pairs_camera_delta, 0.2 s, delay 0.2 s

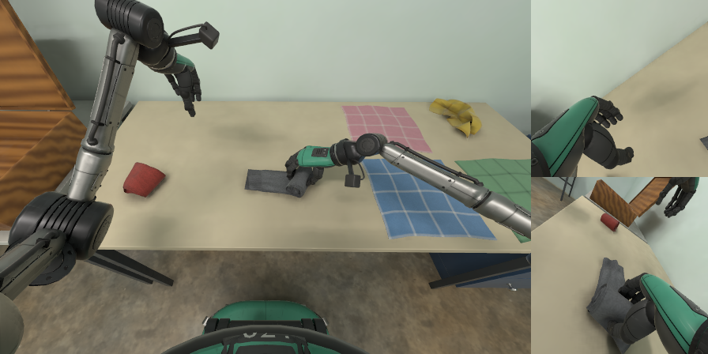R 104 6 595, -16 56 82, -92 -39 8, 38, tips 15 20 124, 21 73 125, 4 73 125, -13 74 121, -28 75 109. L -181 -186 495, -1 61 79, 6 79 -61, 51, tips 15 -14 124, 21 -79 125, 4 -80 125, -12 -80 121, -27 -82 109. Base. Head 0 45. Camera 1284, 0 -61 -79

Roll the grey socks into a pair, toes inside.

R: position x=-1 y=+0 z=+0 rotation rx=+0.1 ry=+0.0 rz=+0.0 grip=-9 thumb thumb_x=+0 thumb_y=+4 thumb_z=+0 index index_x=+0 index_y=-5 index_z=+0 middle middle_x=+0 middle_y=-5 middle_z=+0 ring ring_x=+0 ring_y=-4 ring_z=+0 little little_x=+0 little_y=-5 little_z=+0 | L: thumb thumb_x=+0 thumb_y=+0 thumb_z=+0 index index_x=+0 index_y=+0 index_z=+0 middle middle_x=+0 middle_y=-1 middle_z=+0 little little_x=+0 little_y=+0 little_z=+0 | base forward=+0 left=+0 turn_left=+0.0
